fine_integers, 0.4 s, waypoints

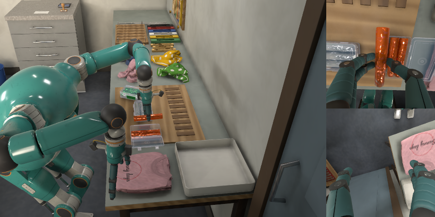R 475 -380 221, 0 0 -100, 0 100 0, 126, tips 0 -75 146, 12 74 147, -12 74 147. L 473 146 96, 7 1 -100, 26 -96 1, 23, tips 0 21 145, 12 -19 147, -12 -19 146. Base. Camera 695 -1035 933, -10 83 -55, 99 14 2
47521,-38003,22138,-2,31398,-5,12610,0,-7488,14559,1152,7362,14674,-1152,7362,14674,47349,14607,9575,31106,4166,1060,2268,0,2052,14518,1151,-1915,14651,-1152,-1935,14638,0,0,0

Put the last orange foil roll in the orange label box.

47514,-38003,22065,-4,31405,-5,12610,0,-7487,14560,1151,7360,14675,-1152,7360,14675,46434,13128,7693,31084,4175,1007,819,0,1115,14169,1151,-1184,14427,-1151,-1315,14407,-4,7,0
